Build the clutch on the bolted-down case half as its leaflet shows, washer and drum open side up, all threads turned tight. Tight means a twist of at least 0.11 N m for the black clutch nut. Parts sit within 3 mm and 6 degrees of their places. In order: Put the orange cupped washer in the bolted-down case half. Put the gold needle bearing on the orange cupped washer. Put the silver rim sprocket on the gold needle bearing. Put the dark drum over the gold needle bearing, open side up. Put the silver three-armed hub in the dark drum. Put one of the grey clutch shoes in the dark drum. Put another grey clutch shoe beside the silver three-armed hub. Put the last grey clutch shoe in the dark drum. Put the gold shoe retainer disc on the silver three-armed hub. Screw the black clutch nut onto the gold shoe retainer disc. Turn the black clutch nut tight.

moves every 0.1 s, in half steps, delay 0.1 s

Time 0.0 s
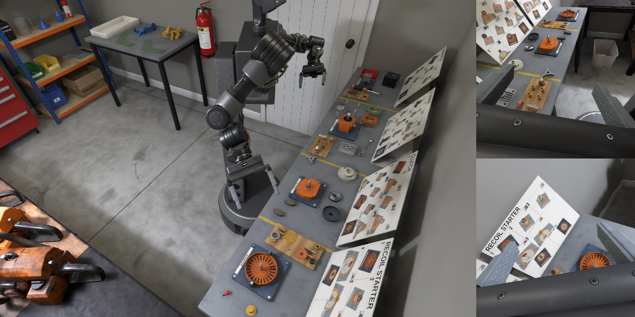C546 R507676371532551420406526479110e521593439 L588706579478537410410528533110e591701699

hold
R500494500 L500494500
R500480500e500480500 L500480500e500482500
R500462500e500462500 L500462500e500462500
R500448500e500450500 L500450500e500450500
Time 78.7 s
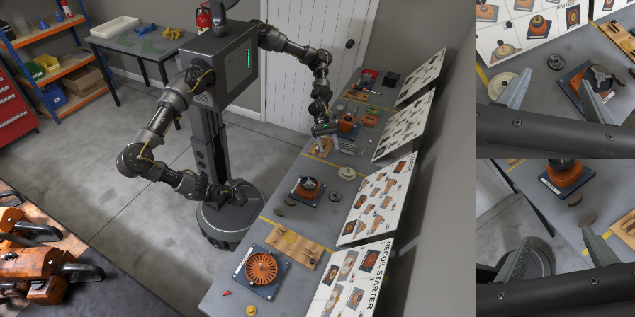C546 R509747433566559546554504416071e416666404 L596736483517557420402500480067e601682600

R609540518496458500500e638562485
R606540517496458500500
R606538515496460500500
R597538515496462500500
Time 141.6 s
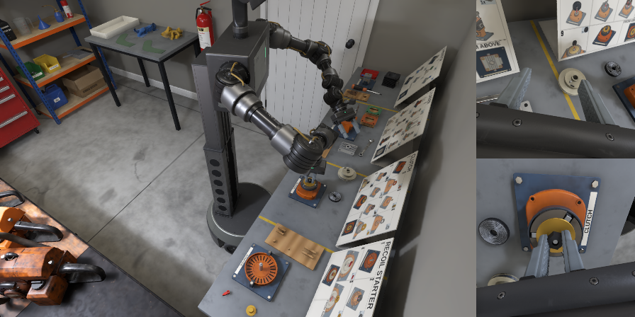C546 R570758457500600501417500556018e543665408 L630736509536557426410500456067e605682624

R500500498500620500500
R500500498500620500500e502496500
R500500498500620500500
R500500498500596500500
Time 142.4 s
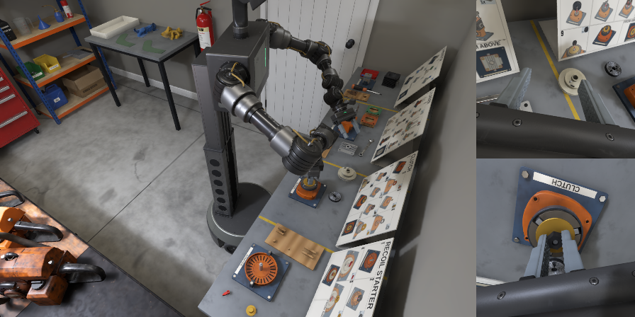C546 R570758457501600500507500600018e543666408 L630736509536557426410500456067e605682624

R498500500500498500510
hold
hold
hold
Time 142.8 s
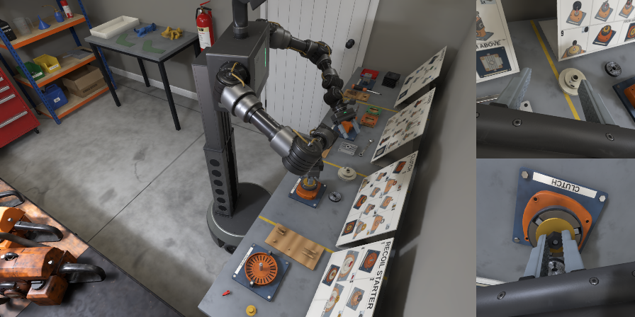C546 R570758457501600500507500600028e543666408 L630736509536557426410500456067e605682624

R500498500500492500500
R500498500500456500500
R502498500500414500500e506486501
R500500500500388500500
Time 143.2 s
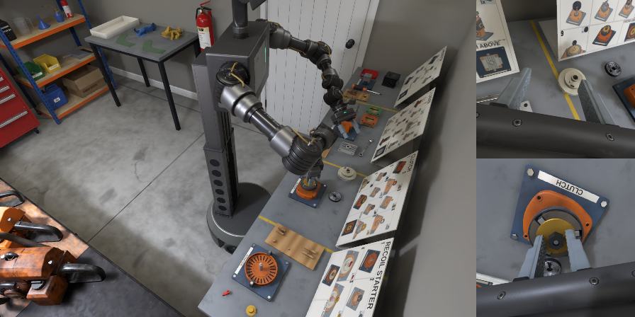C546 R570758457501600500470500595028e543665408 L630736509536557426410500456067e605682623

R500500500500382500500
R498500500500380500500
R500500500500378500500e510482503
R500500500500380500500
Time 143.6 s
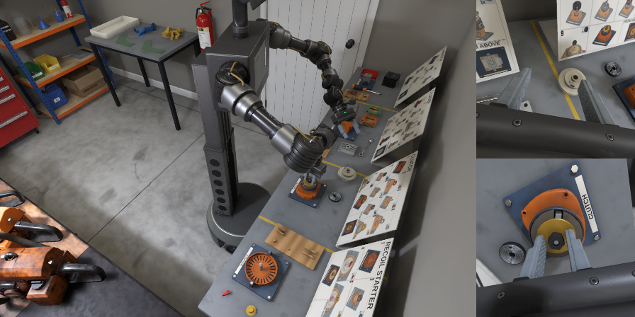C546 R570758457500600500416500554028e545662408 L630736509536557426410500456067e605682623

R500500502500380500500
R500498500500380500500
R498500500500380500500e511484507
R498500500500380500500
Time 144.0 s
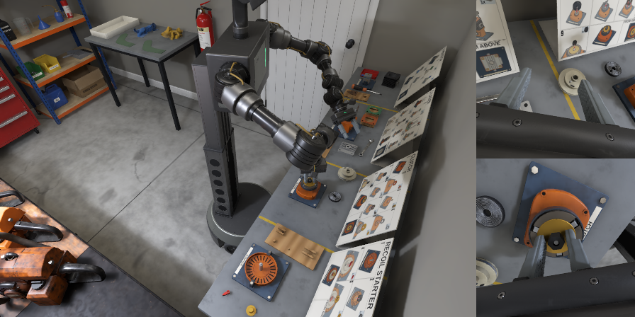C546 R570758457500600500406500467028e547659409 L630736509536557426410500456067e605683624

R500500500500380500500
R500500500500378500500
R500498500500380500500e513480508
R500500500500380500500
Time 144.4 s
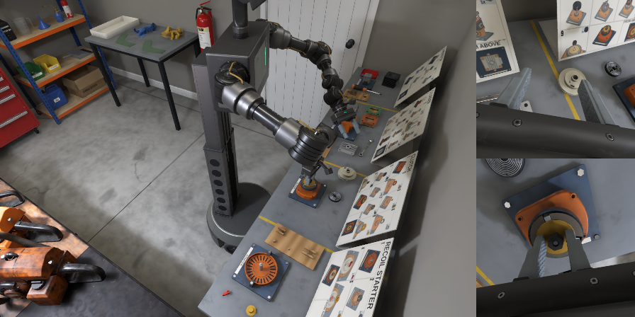C546 R570758457499600500450500413028e549656410 L630736509536557426410500456067e605682624

R500500500500382500500
R500500500500382500500
R500498500500382500500e511480507
R500500500500380500500
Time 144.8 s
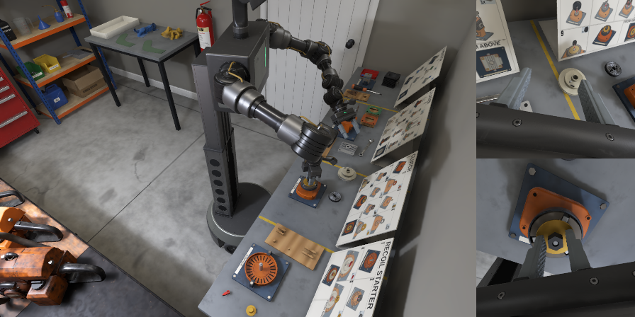C546 R570758457499600499528500404028e551653411 L630736509536557426410500456067e605682624

R500500500500380500500
R498500500500378502500
R500498500500380500500e498502498
R500498500502382500500
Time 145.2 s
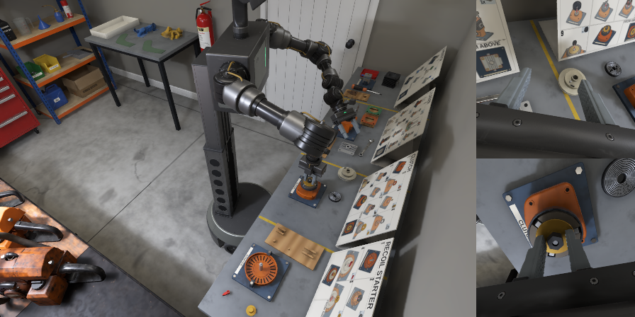C546 R570758457500600499593500463028e552651413 L630736509536557426410500456067e605682624

R500500498502382500500
R500500498500380500500e498502498
R500500500500388500500
R500500502500424500500
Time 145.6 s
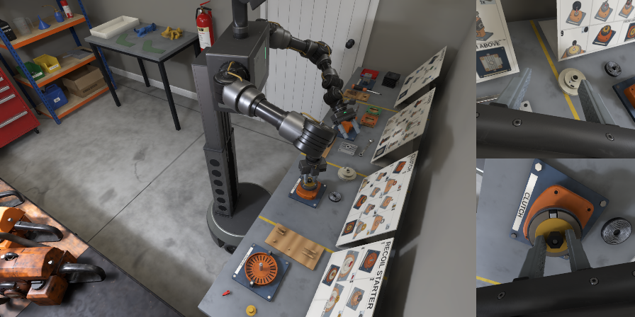C546 R570758457500600500595500530028e551652412 L630736509536557426410500456067e605682623

hold
hold
R500500500500500500472
hold
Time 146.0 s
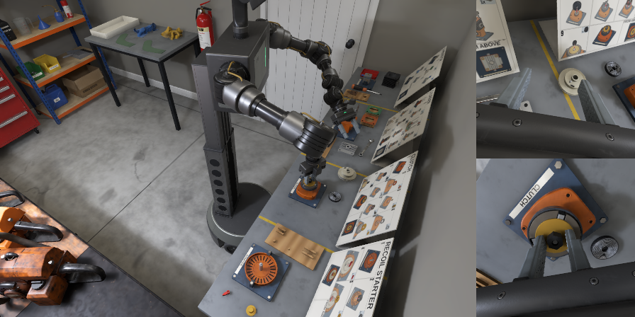C546 R570758457500600500590500544028e552651412 L630736509536557426410500456067e605682623

hold
hold
R500500500500508500500
R500500500500546500500
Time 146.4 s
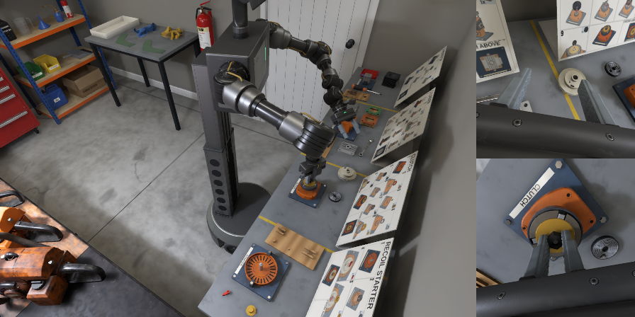C546 R570758457500600499590500543018e552651412 L630736509536557426410500456067e605682623

R500500500500586500500
R500500500500614500500
R500500500500620500500
R500500502500620500500e494514497
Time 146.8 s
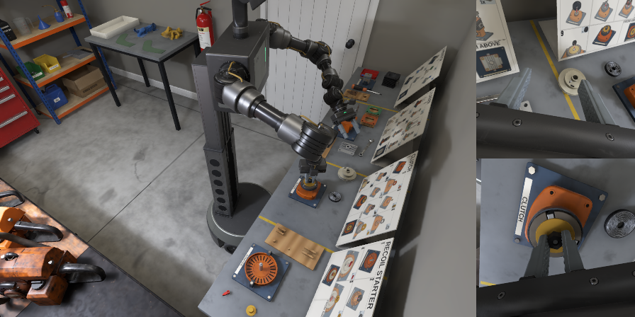C546 R570758457500600500598500478018e550655411 L630736509536557426410500456067e605682623

R500500502500618500500
R502500502500620500500
R502500500500622500500
R502500500500620500500
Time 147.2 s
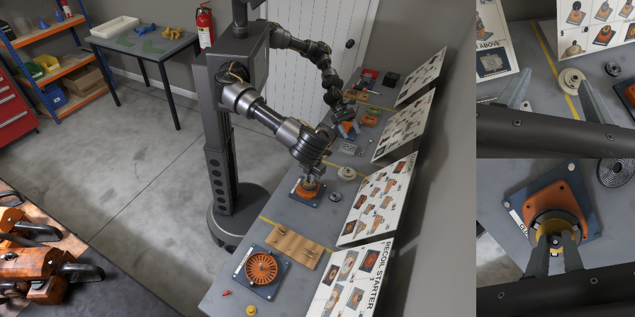C546 R570758457499600500553500415018e548658410 L630736509536557426410500456067e605682623

R502500500500622500500e494512497
R502500500500620500500
R502500500500620500500
R502500500500620500500
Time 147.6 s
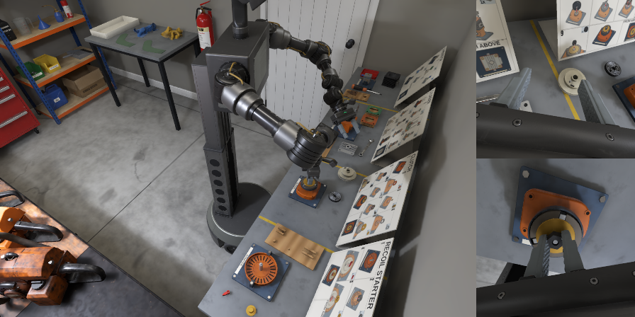C546 R570758457499600500465500406018e546660409 L630736509536557426410500456067e605683624

R502500500500620500500
R502500498500620500500e494510499
R502500498500620500500
R502500498500622500500
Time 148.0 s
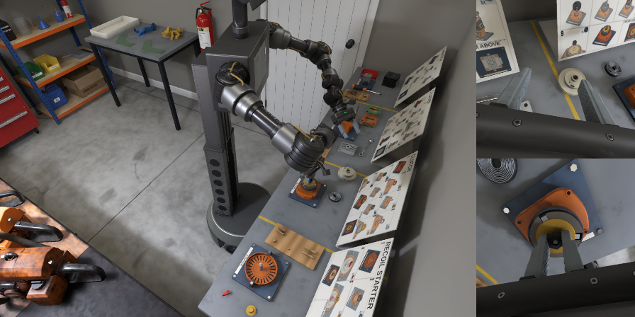C546 R570758457500600501408500460018e545663408 L630736509536557426410500456067e605682624

R502500498500620500500
R502500498500620500500
R502500498500620500500e500498500
R502500498500620500500e506488501
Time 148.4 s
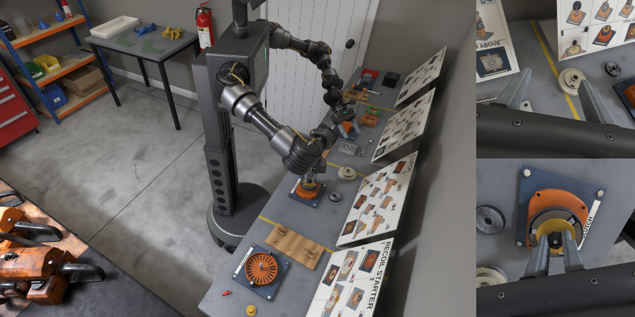C546 R570758457500600501404500529018e543666408 L630736509536557426410500456067e605682624

R500500498500620500500
R500500498500620500500
R500500498500618500500e500500502
R500500498500620500500e506490503
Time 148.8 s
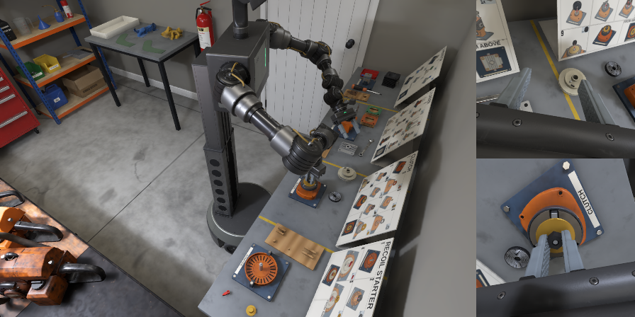C546 R570759457501600500464500593018e543666408 L630736509536557426410500456067e605682624

R500500498500614500500
R500500498500574500500
R498500498500532500500
hold
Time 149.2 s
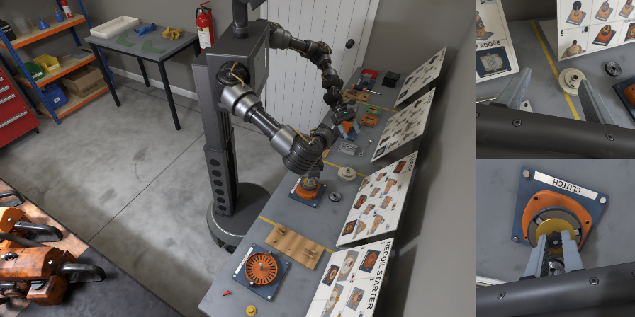C546 R570759457501600500507500600018e544665408 L630736509536557426410500456067e605683624

hold
R498500500500500500510
hold
hold
hold
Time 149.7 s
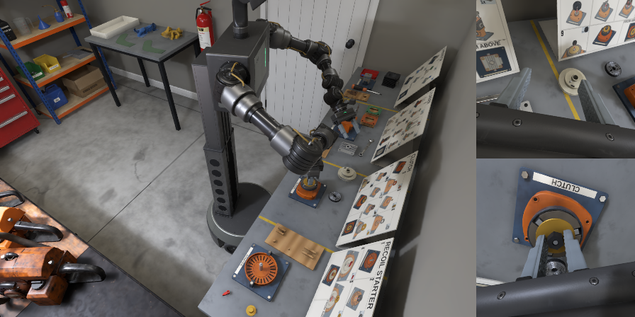C546 R570759457501600500507500600028e544665408 L630736509536557426410500456067e605683624

R500500500500492500500
R500500500500456500500
R500498500500414500500e508484503
R500498500500388500500
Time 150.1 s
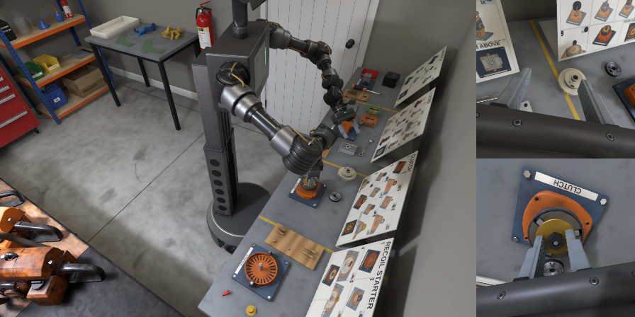C546 R570759457501600500489500599028e544664408 L630736509536557426410500456067e605682624

R502498500500382500500
R500500500500380500500
R500500500500380500500e511482505
R500500500500378500500
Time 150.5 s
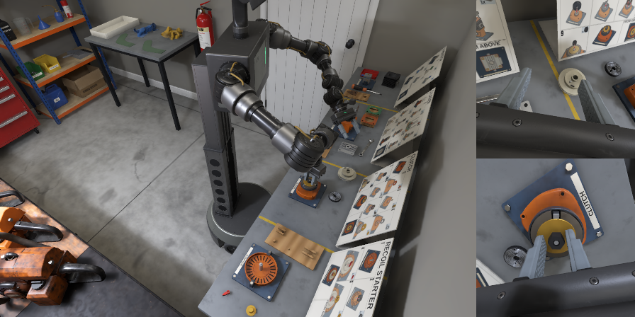C546 R570759457500600501422500562028e545661408 L630736509536557426410500456067e605682624

R500500500500380500500
R498500502500380500500
R500498502500380500500
R500500500500378500500e513482508
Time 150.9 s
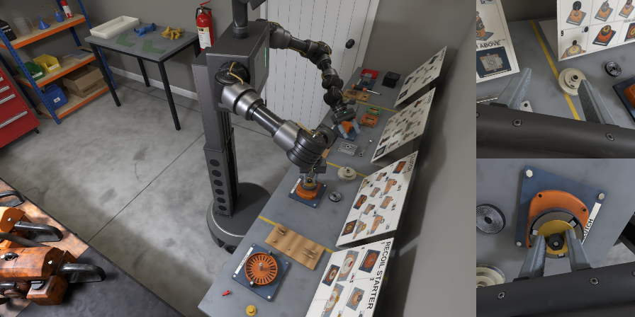C546 R570758457500600501403500476028e547659409 L630736509536557426410500456067e605682623

R500500498500380500500
R500500500500380500500
R498500500500380500500
R500500500500380500500e513480508
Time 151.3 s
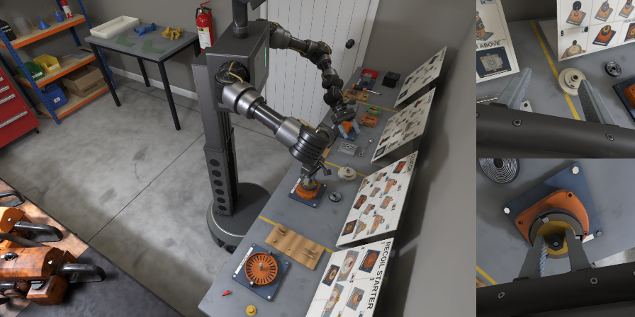C546 R570759457499600500450500413028e549656411 L630736509536557426410500456067e605682623

R500498500500380500500
R500498500500380500500
R500500500500382500500
R500500500500380500500
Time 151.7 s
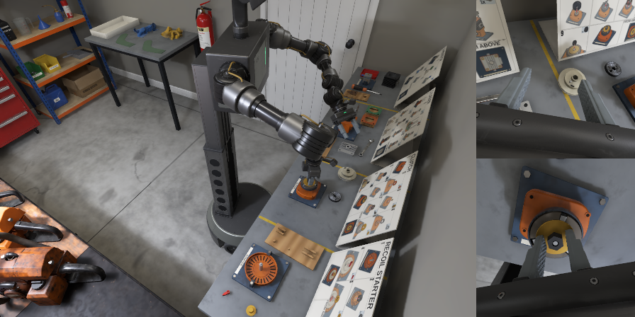C546 R570759457499600499527500404028e552652412 L630736509536557426410500456067e605682623

R500500500502378500500e500498500
R500500500500378502500
R500500500500382500500
R500498500500380500500e498502498
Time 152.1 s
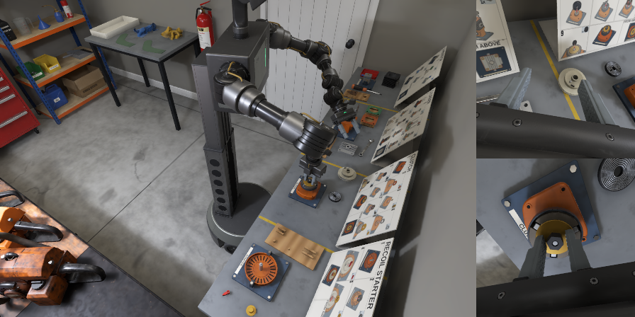C546 R570759457499600499584500445028e553651413 L630736509536557426410500456067e605683624

R500498500500380500500
R498500500500380500500
R500500498500388500500
R500500500500426500500
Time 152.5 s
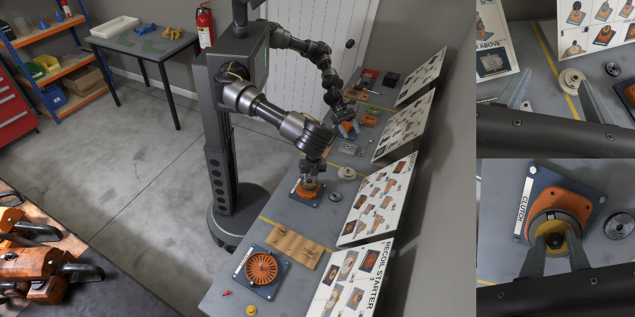C546 R570758457500600499595500530028e552651413 L630736509536557426410500456067e605682624

R500500500500466502500
hold
R500500500500500500472
hold
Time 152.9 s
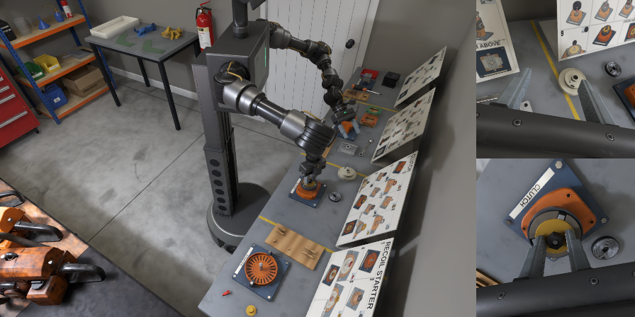C546 R570759457500600499590500544026e553650413 L630736509536557426410500456067e605682624

hold
hold
R500500500500508500500
R500500500500544500500
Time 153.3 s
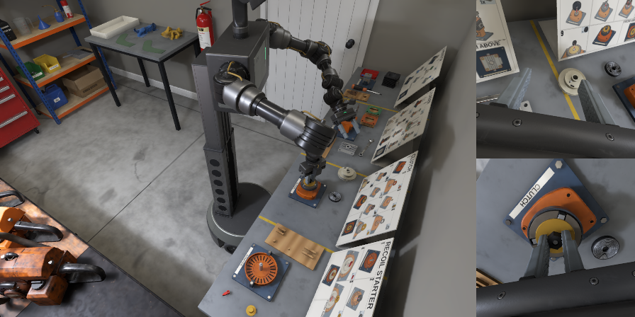C546 R570759457500600499590500543018e553650413 L630736509536557426410500456067e605682623

R500500500500584500500
R500500500500610500500
R500500500500616500500
R500500500500616500500e491514493
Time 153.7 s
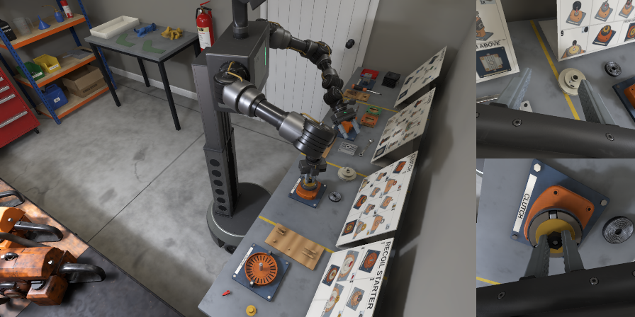C546 R570759457499600499599500490018e551653412 L630736509536557426410500456067e605682623

R500500500500616500500
R500500500500616500500
R502500500500616500500
R502500500500618500500e494510497
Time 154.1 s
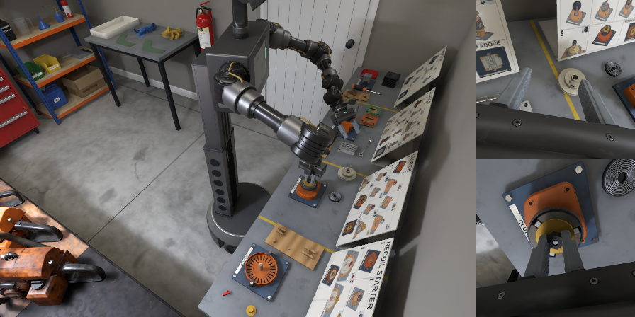C546 R570759457499600500564501423018e549657410 L630736509536557426410500456067e605683624

R502500500498616500500
R502500500498616500500
R502500500500616500500
R502500500500618500500
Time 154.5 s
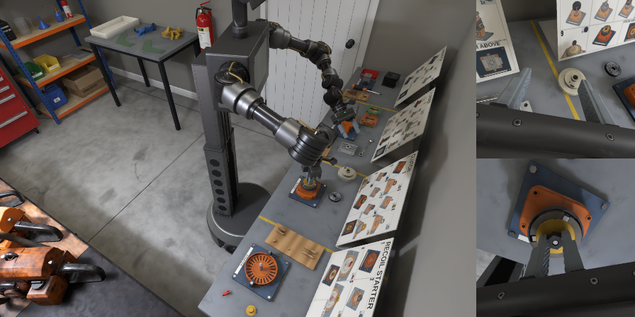C546 R570759457499600500490500400018e547659409 L630736509536557426410500456067e605682624

R502500500498618500500
R502500498498618500500e494512497
R502500498498616500500
R502500498498616500500
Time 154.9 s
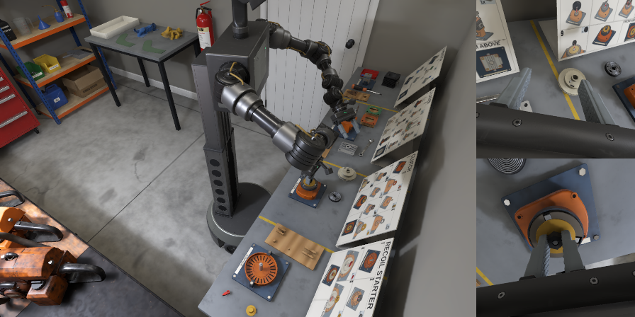C546 R570759457499600501417500444018e545662408 L630736509536557426410500456067e605683624

R502500498498618500500
R502500498498618500500e494510497
R502500498498616500500
R502500498498616500500
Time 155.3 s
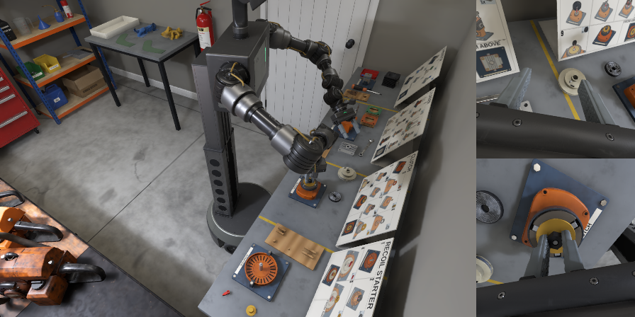C546 R570759457500600501400500510018e544665408 L630736509536557426410500456067e605682624

R500500498498616500500e500502500
R500500498500618500500e506490503
R500500498500610500500
R500500498500574500500
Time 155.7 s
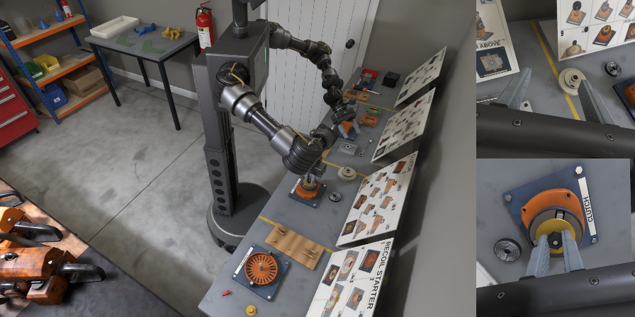C546 R570759457501600501436500577019e544665408 L630736509536557426410500456067e605682624

R500500498500536500500
hold
hold
hold
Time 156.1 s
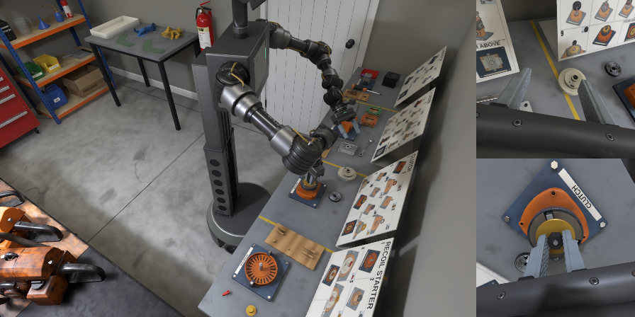C546 R570759457501600501455500589020e543665408 L630736509536557426410500456067e605683624

R500500500500500500512
hold
hold
hold
R500500500
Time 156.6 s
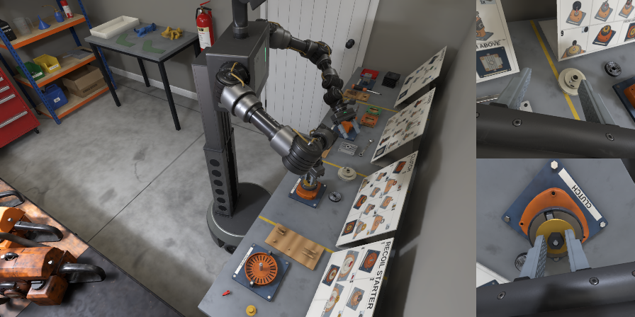C546 R570759457501600501455500589032e543665408 L630736509536557426410500456067e605683624

hold
R500492500
R500478500e508476499
R500450500500496500500e516444498
R500422500500490500500e520416497
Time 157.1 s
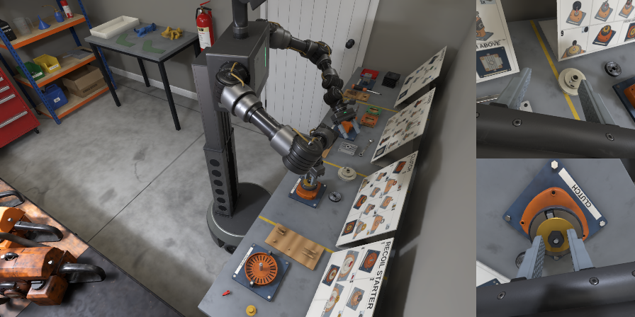C546 R570756457501600501455500589032e545661407 L630736509536557426410500456067e605683624

R500400500500484500500e515398494
R498392500500480502500e514390500
R498406500498480502500e508400503 Le500498502
R500430500500484500500e503428504
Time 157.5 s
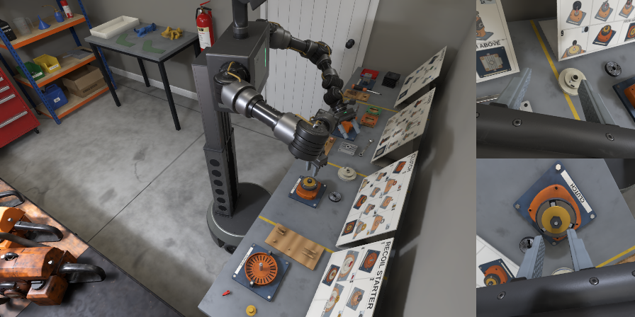C546 R570735457501600500444500583032e547641407 L630736509536557426410500456067e605682624

R500460500500490500500
R500482500
hold
R500500500
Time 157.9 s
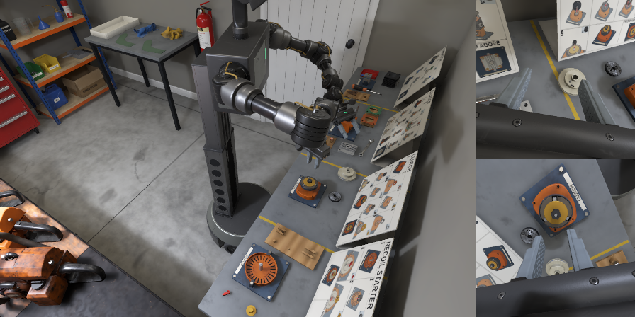C546 R570730457501600500441500581032e547636407 L630736509536557426410500456067e605683624

hold
hold
hold
hold
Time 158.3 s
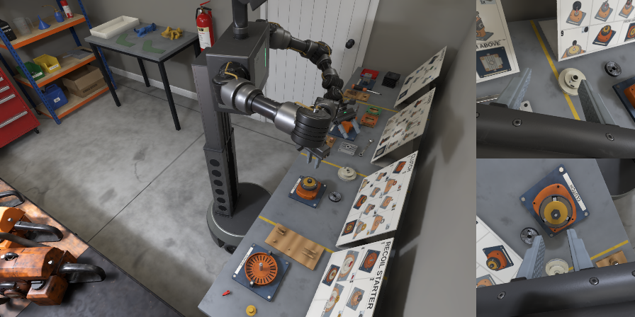C546 R570730457501600500441500581032e547636407 L630736509536557426410500456067e605683624

hold
hold
hold
hold
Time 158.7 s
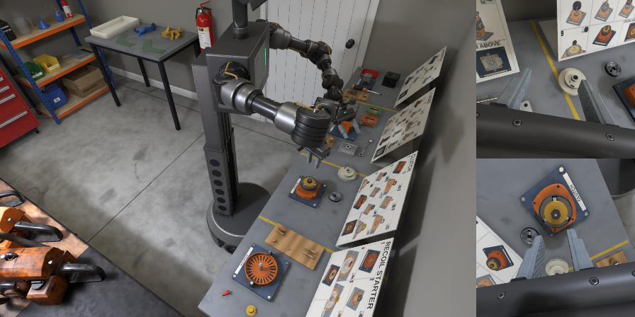C546 R570730457501600500441500581032e547636407 L630736509536557426410500456067e605683624

done
